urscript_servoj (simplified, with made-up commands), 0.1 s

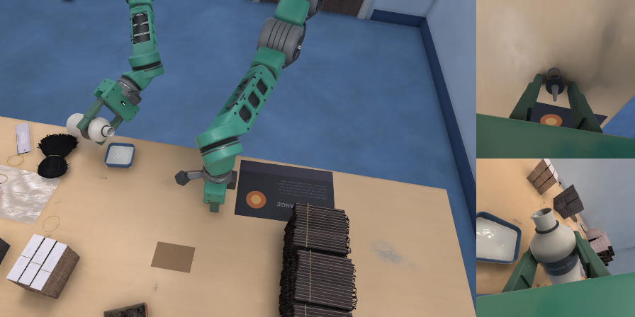R joints -24 -36 14 116 101 55 -16, 454 -209 83, 91 -32 -27, 13 -39 91, 58. L joints -11 -3 60 40 41 -120 149, 514 134 3, -1 0 -100, -99 -12 1, 46. Torso joints 224. Base. Camera 916 210 795, -57 -5 -82, -20 98 8
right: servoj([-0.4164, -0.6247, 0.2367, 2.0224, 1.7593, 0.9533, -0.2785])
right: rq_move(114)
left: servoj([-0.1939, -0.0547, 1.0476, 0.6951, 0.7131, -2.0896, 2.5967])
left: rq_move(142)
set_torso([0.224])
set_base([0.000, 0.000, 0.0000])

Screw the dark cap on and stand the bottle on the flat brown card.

right: servoj([-0.4130, -0.6287, 0.2347, 2.0288, 1.7620, 0.9426, -0.2580])
right: rq_move(136)
left: servoj([-0.1942, -0.0544, 1.0473, 0.6948, 0.7121, -2.0878, 2.5966])
left: rq_move(240)
